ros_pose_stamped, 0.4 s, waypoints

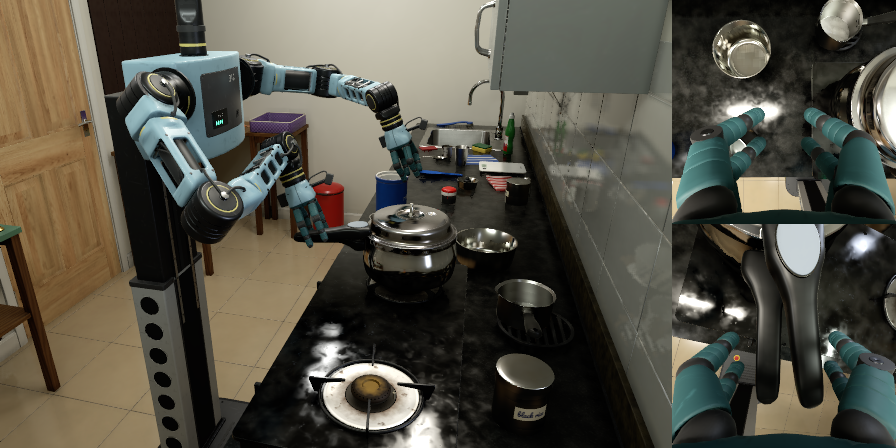R 366 -63 243, 41 -7 -91, 24 -95 18, 93, tips 19 -55 131, 19 55 131, -19 55 131, -19 -55 131. L 555 228 325, 40 -1 -91, -2 -100 0, 40, tips 19 28 131, 19 -28 131, -19 -29 131, -19 28 131. Base. Camera 697 -1137 735, -24 89 -38, 97 25 -1
right_pose: {position: {x: 0.3659, y: -0.0626, z: 0.2432}, orientation: {x: 0.967, y: 0.139, z: 0.201, w: 0.066}}
right_gripper: {position: 0.0930}
right_thumb: {thumb_x: 0.0187, thumb_y: -0.0547, thumb_z: 0.1312}
right_index: {index_x: 0.0186, index_y: 0.0545, index_z: 0.1310}
right_middle: {middle_x: -0.0186, middle_y: 0.0546, middle_z: 0.1311}
right_ring: {ring_x: -0.0186, ring_y: -0.0549, ring_z: 0.1310}
left_pose: {position: {x: 0.5550, y: 0.2285, z: 0.3246}, orientation: {x: 0.978, y: -0.010, z: 0.206, w: 0.003}}
left_gripper: {position: 0.0401}
left_thumb: {thumb_x: 0.0188, thumb_y: 0.0284, thumb_z: 0.1306}
left_index: {index_x: 0.0186, index_y: -0.0279, index_z: 0.1307}
left_middle: {middle_x: -0.0186, middle_y: -0.0286, middle_z: 0.1309}
left_ring: {ring_x: -0.0186, ring_y: 0.0279, ring_z: 0.1311}
base: {forward: 0.0000, left: 0.0000, turn_left: 0.000}

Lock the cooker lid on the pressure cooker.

right_pose: {position: {x: 0.3659, y: -0.0630, z: 0.2451}, orientation: {x: 0.972, y: 0.151, z: 0.086, w: 0.157}}
right_gripper: {position: 0.0932}
right_thumb: {thumb_x: 0.0185, thumb_y: -0.0554, thumb_z: 0.1309}
right_index: {index_x: 0.0186, index_y: 0.0546, index_z: 0.1310}
right_middle: {middle_x: -0.0186, middle_y: 0.0547, middle_z: 0.1311}
right_ring: {ring_x: -0.0186, ring_y: -0.0555, ring_z: 0.1309}
left_pose: {position: {x: 0.5548, y: 0.2287, z: 0.3246}, orientation: {x: 0.978, y: -0.010, z: 0.206, w: 0.004}}
left_gripper: {position: 0.0402}
left_thumb: {thumb_x: 0.0188, thumb_y: 0.0285, thumb_z: 0.1306}
left_index: {index_x: 0.0186, index_y: -0.0287, index_z: 0.1302}
left_middle: {middle_x: -0.0186, middle_y: -0.0290, middle_z: 0.1306}
left_ring: {ring_x: -0.0186, ring_y: 0.0278, ring_z: 0.1306}
base: {forward: 0.0000, left: -0.0001, turn_left: 0.000}
